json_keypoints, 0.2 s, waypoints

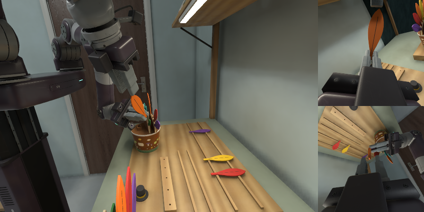R 408 -239 350, 16 49 -86, -84 52 14, 24. L 431 -161 244, 73 -68 10, -47 -61 -64, 8. Base. Camera 474 -621 413, 2 96 -30, 100 -5 -6
{"right": {"points": [389.2, -298.6, 452.3, 426.4, -250.7, 346.5, 389.3, -228.0, 352.9]}, "left": {"points": [343.1, -79.5, 231.8, 424.0, -169.1, 235.5, 437.1, -152.2, 253.1]}, "base": [0.0, 0.0, 0.000]}

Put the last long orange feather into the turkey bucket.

{"right": {"points": [394.1, -292.8, 435.3, 431.4, -245.0, 329.5, 394.3, -222.3, 335.8]}, "left": {"points": [343.4, -79.5, 231.7, 426.1, -166.8, 237.9, 435.6, -154.6, 250.6]}, "base": [0.0, 0.2, 0.000]}
